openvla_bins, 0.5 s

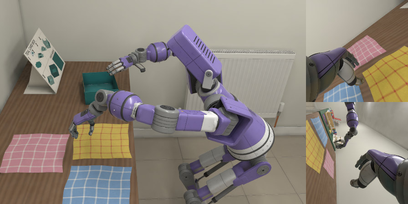R -225 -155 1755, -85 53 -3, 2 -2 -100, 43, tips 15 17 124, 21 76 125, 4 76 125, -13 77 122. L -313 139 1456, -6 84 54, 99 0 11, 44, tips 15 -17 124, 21 -76 126, 4 -76 125, -12 -76 121. Base. Camera 1051, 6 -84 -54

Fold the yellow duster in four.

130 145 130 12 123 77 115 128 128 128 128 128 128 128 128 128 128 128 128 128 128 128 128 128 128 116 128 128 128 128 128 128 128 128 128 128 128 128 128 128 128
